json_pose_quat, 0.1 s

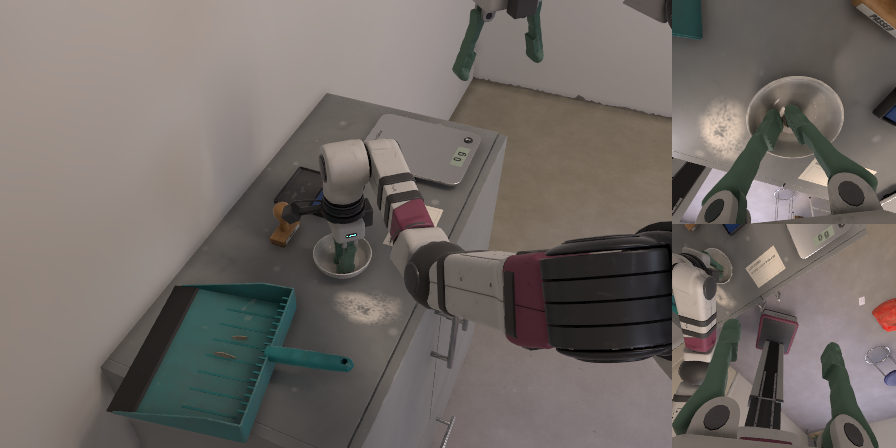R 524 52 1156, 0 0 -100, 0 -100 0, 100. L 540 289 821, 1 3 -100, 100 -7 0, 5. Camera -174 520 1653, 68 -21 -70, -34 -94 -4
{"right": {"position": [0.524, 0.052, 1.156], "rotation": [0.000, -1.000, 0.000, 0.000], "gripper": 0.100}, "left": {"position": [0.540, 0.289, 0.821], "rotation": [0.007, -0.731, -0.682, -0.011], "gripper": 0.005}}

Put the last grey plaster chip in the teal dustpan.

{"right": {"position": [0.525, 0.052, 1.155]}, "left": {"position": [0.540, 0.288, 0.820], "rotation": [-0.001, -0.731, -0.682, -0.004], "gripper": 0.008}}
